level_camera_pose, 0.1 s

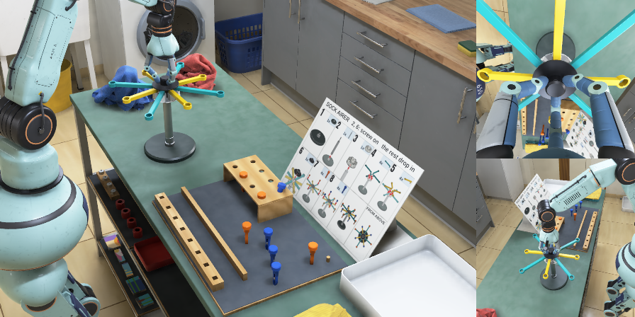R -225 895 1757, 0 100 0, 99 0 13, 27, tips 0 -22 146, 19 10 146, -18 11 146. Base. Camera 1158, 0 56 83, 100 0 0
R444724689500600500599500513027t500500500i500500500m500500500 B500500500

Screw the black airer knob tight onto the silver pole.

R444724689500600500594500466013t500512495i482492491m517489491
